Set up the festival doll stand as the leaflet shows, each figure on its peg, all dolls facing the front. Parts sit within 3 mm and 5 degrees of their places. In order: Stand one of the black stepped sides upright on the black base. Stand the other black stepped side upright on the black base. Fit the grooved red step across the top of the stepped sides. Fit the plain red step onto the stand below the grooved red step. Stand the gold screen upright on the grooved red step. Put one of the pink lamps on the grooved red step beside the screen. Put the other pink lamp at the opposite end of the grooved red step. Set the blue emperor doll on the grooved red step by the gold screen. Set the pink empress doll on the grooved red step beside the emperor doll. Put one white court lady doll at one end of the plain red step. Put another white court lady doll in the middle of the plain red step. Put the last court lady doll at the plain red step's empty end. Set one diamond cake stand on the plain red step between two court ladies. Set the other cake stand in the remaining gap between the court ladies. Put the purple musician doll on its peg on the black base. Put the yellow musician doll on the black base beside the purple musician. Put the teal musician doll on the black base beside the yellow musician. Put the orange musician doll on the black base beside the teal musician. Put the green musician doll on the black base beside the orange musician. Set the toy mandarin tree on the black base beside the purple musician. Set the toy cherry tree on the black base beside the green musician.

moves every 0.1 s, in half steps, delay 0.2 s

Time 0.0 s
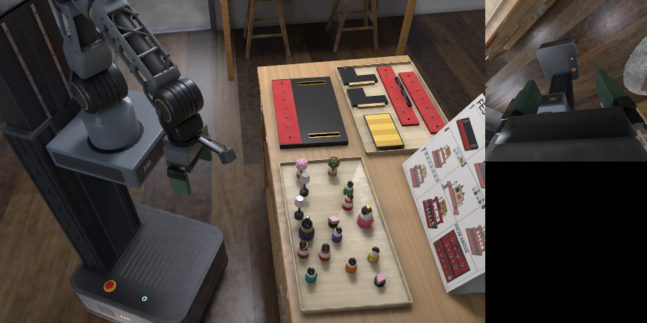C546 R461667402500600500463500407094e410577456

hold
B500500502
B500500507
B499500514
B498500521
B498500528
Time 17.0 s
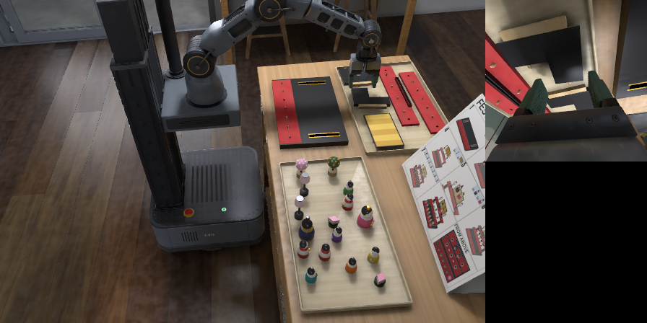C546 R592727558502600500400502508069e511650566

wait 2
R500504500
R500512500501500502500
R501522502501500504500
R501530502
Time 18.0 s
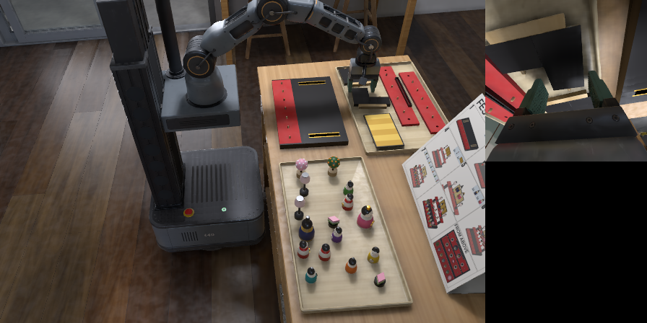C546 R592734559500600501400500508069e514653566

R500504500
R500502500500500500478
hold
hold
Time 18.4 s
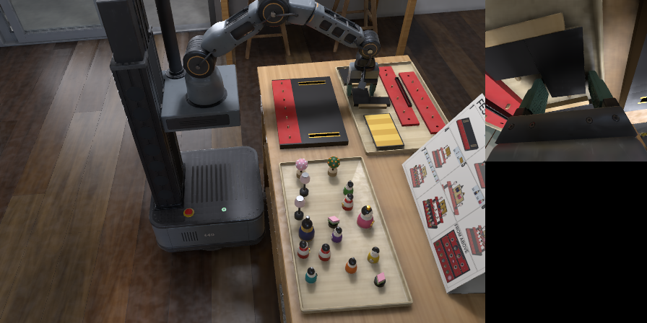C546 R592737559500600501400500508069e514654566

hold
hold
hold
hold
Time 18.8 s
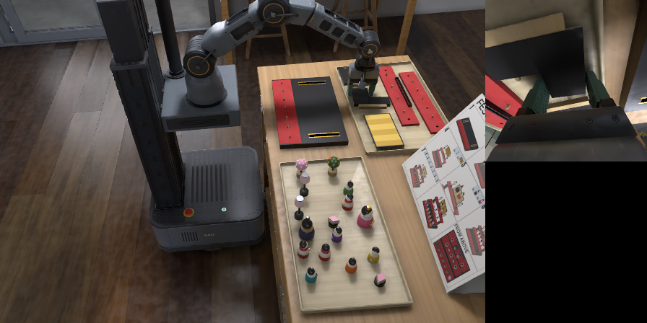C546 R592737559500600501400500508060e514654566

hold
R500498500
R500490500501498502500
R498480501499494502500
R492472502496482507500
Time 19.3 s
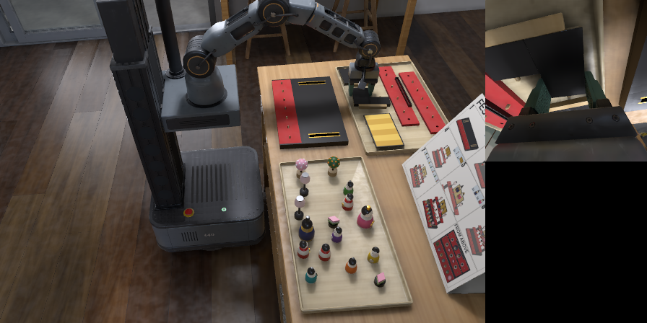C546 R592737559500600501400500508057e514654566

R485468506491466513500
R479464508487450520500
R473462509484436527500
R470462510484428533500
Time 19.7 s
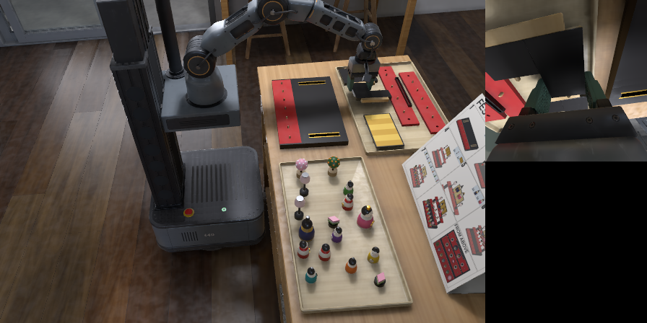C546 R589729560491599494402490484057e513652568

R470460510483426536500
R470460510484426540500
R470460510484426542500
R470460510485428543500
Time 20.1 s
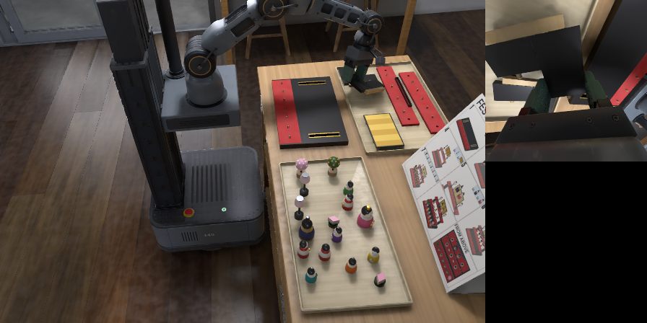C546 R583722562476594474426466443059e513652572

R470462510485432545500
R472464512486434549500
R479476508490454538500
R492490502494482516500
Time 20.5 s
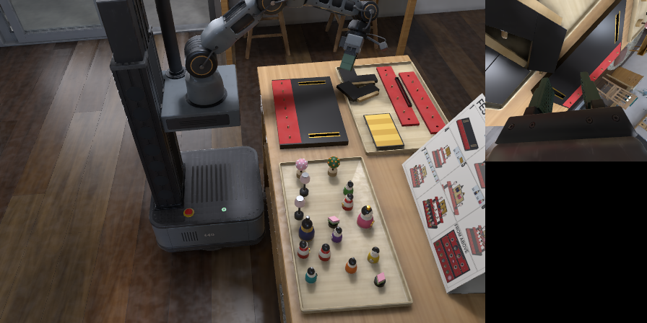C546 R576713564468579449481441421047e512650579

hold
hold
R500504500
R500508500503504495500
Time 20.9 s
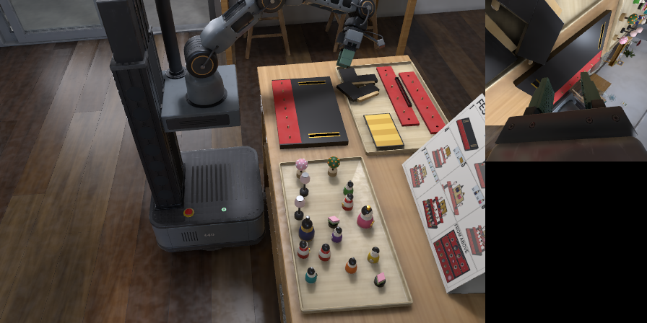C546 R574711565466573441499437422047e511650582

R504514499507512488500
R505516497511522478522
R507520496516534469500
R510520497523544463500
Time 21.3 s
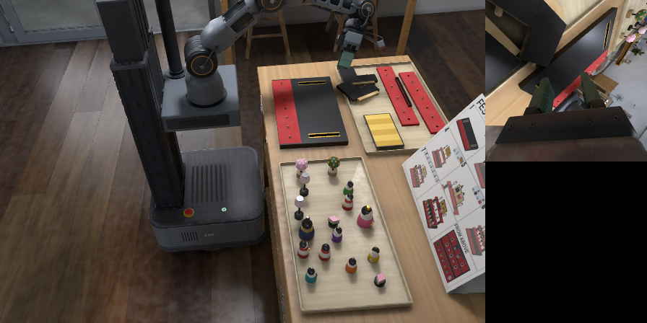C546 R575714565468579447487441420047e511649580

R512520497527552464500
R512520497528556466500
R512520497529556469500
R512518497531554475500
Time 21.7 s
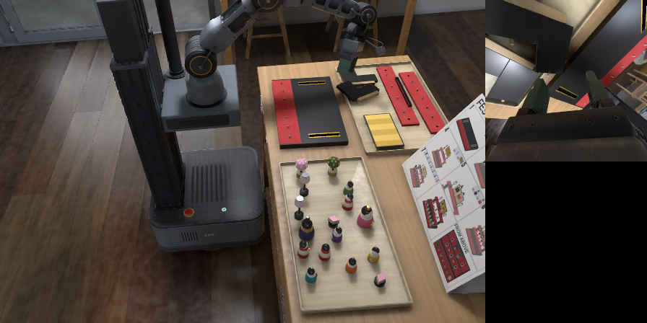C546 R577718564477594475443466425069e508646574

R510516497524544483500
R508514498518532489500
R504512499511520493500
R502510499505510497500
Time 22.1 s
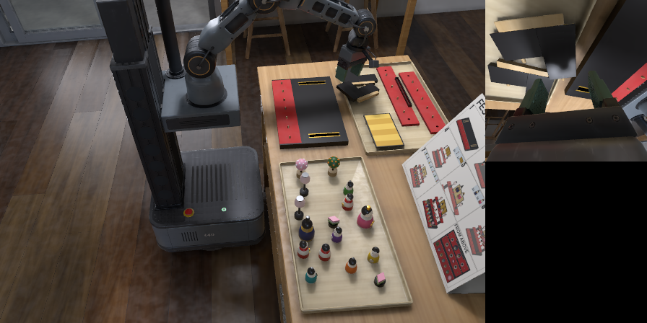C546 R579722564486599499417488445069e507644569

hold
R500502500
hold
hold
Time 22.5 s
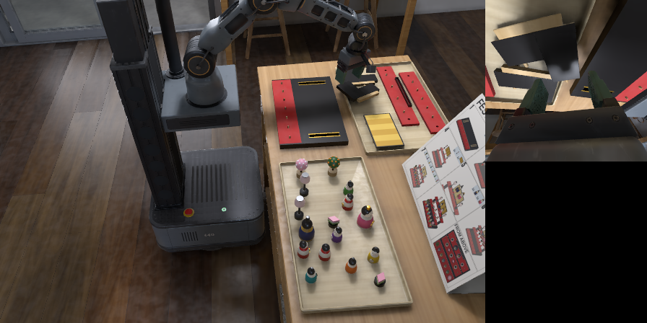C546 R580723563488599502415491448069e507644568

hold
R500504500
R500512500502500499500
R498524501
R498532501
R500536500
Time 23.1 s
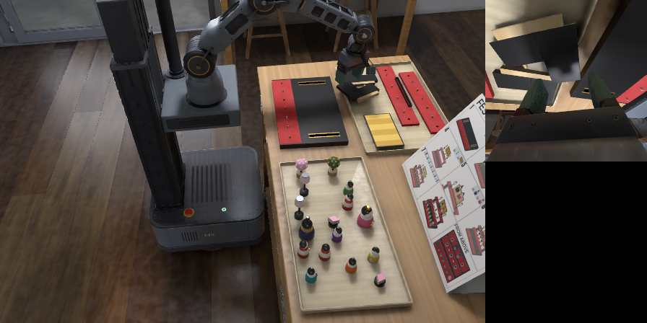C546 R580726563488599503415491448069e507645568

R500532500
R500522500
R500512500
R500506500
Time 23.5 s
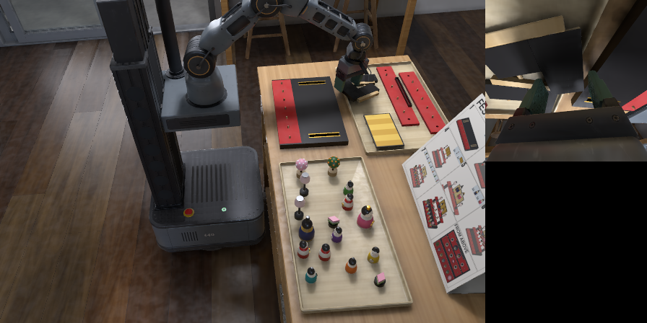C546 R580733563488599503415491448069e509647568

R500502500500498500478
hold
hold
hold
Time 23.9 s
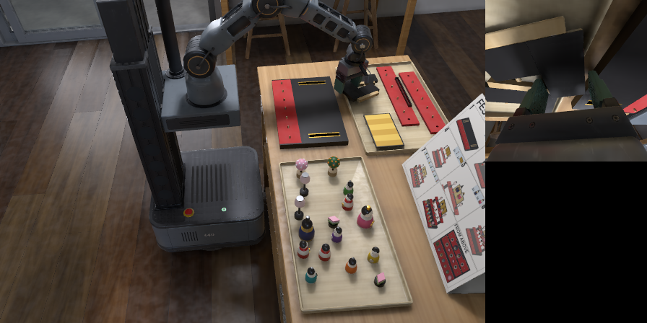C546 R580733563488599503415491448069e510647568

hold
hold
R500496500
R498486501
R498476501499494502500
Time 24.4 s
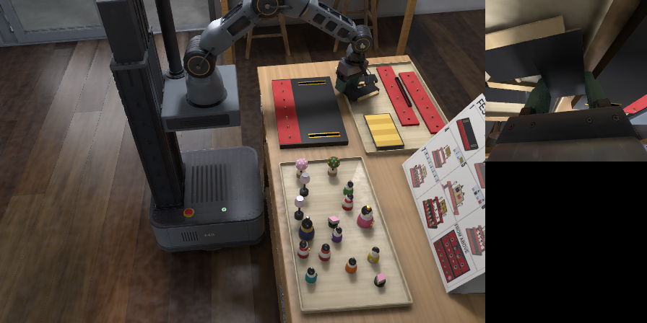C546 R580733564488599503415491448057e510647568

R494466502496482507500
R488460503491468513500
R483454507487450522500
R477454508483436529500
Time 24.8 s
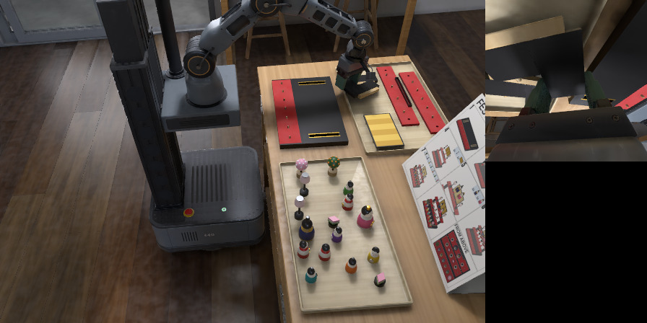C546 R579729564485599500419488442057e509646568

R475456509481428536500
R475456509480426541500
R475462509480428543500
R475464509481430544500
